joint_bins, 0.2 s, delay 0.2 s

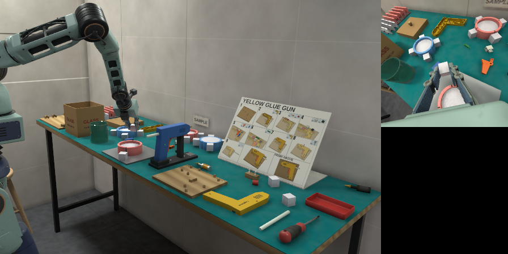R joints 38 63 45 108 7 -5 109, 639 107 111, 52 46 -72, 66 -75 0, 27. Torso joints 443. Base. Camera -201 -1199 520, 66 71 -26, 74 -68 2

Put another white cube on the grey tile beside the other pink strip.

126 138 126 123 126 126 125 49 128 128 128 128
